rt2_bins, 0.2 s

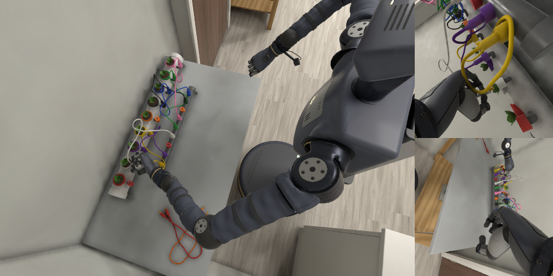R 383 -282 141, 40 -15 -90, 34 94 0, 11, tips 18 28 106, 18 66 108, 6 43 74, -10 40 66, -21 39 60. L 699 383 142, 87 46 -17, -47 88 0, 0, tips 17 -35 105, 19 -57 107, 7 -45 62, -10 -43 56, -22 -42 51. Base. Camera 249 414 1106, 19 -28 -94, -90 -43 -5

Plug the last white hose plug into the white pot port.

0 128 128 128 128 128 128 225 128 128 128 128 128 128 128 128 128 128 128 128 128 128 128 129 127 122 128 128 128 255 128 128 128 128 128 128 128 128 128 128 128 128 128 128 128 128 128 128
